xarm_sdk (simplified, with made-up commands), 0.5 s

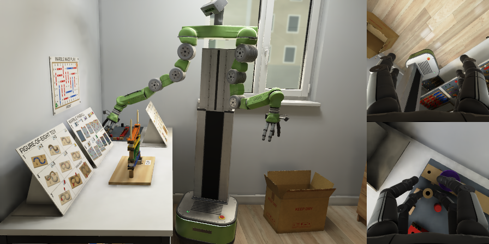R 201 -771 821, 40 -35 -85, -66 -75 0, 36, tips 18 -26 146, 18 26 147, -18 16 149, -18 -17 149. L 245 396 921, 0 0 -100, 91 -41 0, 126, tips 18 74 147, 18 -74 147, -18 -74 147, -18 74 147. Base. Camera 1919 273 1350, -94 -25 -22, -26 96 4
right.set_servo_cartesian([201.0, -770.6, 821.4, -179.7, -32.1, -41.1])
right.set_gripper_position(242)
right.move_thumb(18.2, -26.1, 146.5)
right.move_index(18.4, 25.9, 146.5)
right.move_middle(-18.4, 16.2, 149.1)
right.move_ring(-18.4, -16.6, 149.0)
left.set_servo_cartesian([245.4, 395.8, 921.1, -179.9, -0.1, 66.1])
left.set_gripper_position(850)
left.move_thumb(18.4, 74.0, 146.6)
left.move_index(18.4, -74.1, 146.5)
left.move_middle(-18.4, -74.1, 146.5)
left.move_ring(-18.4, 74.1, 146.5)
base.move(0.0, 0.0, 0.0)

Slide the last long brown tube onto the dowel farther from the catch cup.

right.set_servo_cartesian([237.2, -730.4, 888.4, -179.9, -32.1, -36.1])
right.set_gripper_position(244)
right.move_thumb(18.2, -26.2, 146.5)
right.move_index(18.4, 25.8, 146.5)
right.move_middle(-18.4, 4.1, 145.4)
right.move_ring(-18.4, -4.3, 145.4)
left.set_servo_cartesian([245.4, 396.2, 921.0, -180.0, 0.0, 66.1])
